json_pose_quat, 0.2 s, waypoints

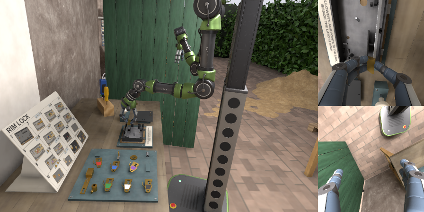R 305 -490 328, 0 0 -100, 14 99 0, 126, tips 0 -75 146, 12 74 147, -12 74 147. L 454 227 60, -2 -5 -100, 96 28 -3, 12, tips 0 14 144, 12 -15 146, -12 -14 146. Base. Camera 9 1281 616, 23 -90 -37, -96 -27 6
{"right": {"position": [0.305, -0.490, 0.328], "rotation": [0.001, 0.069, 0.998, 0.000], "gripper": 0.126, "thumb": [0.000, -0.075, 0.146], "index": [0.012, 0.074, 0.147], "middle": [-0.012, 0.074, 0.147]}, "left": {"position": [0.454, 0.227, 0.060], "rotation": [0.008, 0.601, 0.799, -0.024], "gripper": 0.012, "thumb": [0.000, 0.014, 0.144], "index": [0.012, -0.015, 0.146], "middle": [-0.012, -0.014, 0.146]}, "base": [0.000, 0.000, 0.000]}

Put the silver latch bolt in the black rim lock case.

{"left": {"position": [0.454, 0.228, 0.053], "rotation": [0.025, 0.601, 0.798, -0.035], "gripper": 0.000, "thumb": [0.000, -0.008, 0.133], "index": [0.012, 0.006, 0.137], "middle": [-0.012, 0.005, 0.138]}}
